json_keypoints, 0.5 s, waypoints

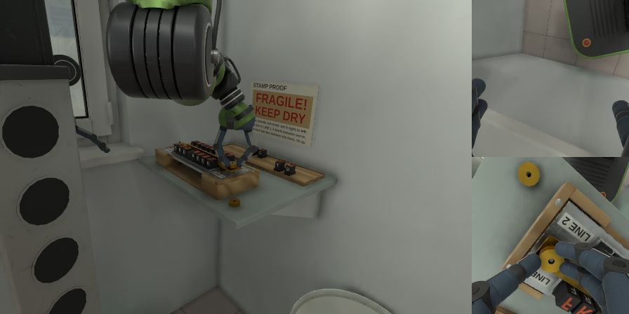R 295 -205 80, -1 4 -100, -31 95 4, 16, tips 0 -18 144, 12 13 145, -12 16 147. L 153 193 52, 32 -11 -94, -88 32 -34, 126, tips 0 75 145, 12 -74 147, -12 -74 147. Base. Camera -312 -472 309, 87 37 -31, 41 -91 4
{"right": {"points": [296.9, -209.7, 200.4, 300.7, -221.7, 79.7, 289.6, -188.0, 81.2], "thumb": [0.0, -18.1, 143.6], "index": [11.5, 13.2, 145.5], "middle": [-11.5, 16.0, 146.5]}, "left": {"points": [113.8, 206.4, 164.8, 88.3, 216.4, 27.0, 217.1, 169.0, 77.2], "thumb": [0.0, 75.2, 145.4], "index": [11.5, -74.1, 146.5], "middle": [-11.5, -74.1, 146.5]}, "base": [0.0, 0.0, 0.000]}

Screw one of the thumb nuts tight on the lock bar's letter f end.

{"right": {"points": [297.3, -210.2, 210.3, 302.5, -225.0, 89.4, 287.7, -184.7, 91.5], "thumb": [0.0, -22.7, 143.9], "index": [11.5, 18.2, 145.9], "middle": [-11.5, 20.4, 146.7]}, "left": {"points": [114.8, 206.0, 164.5, 89.3, 216.0, 26.7, 218.1, 168.6, 76.8]}, "base": [-0.1, -0.3, 0.000]}
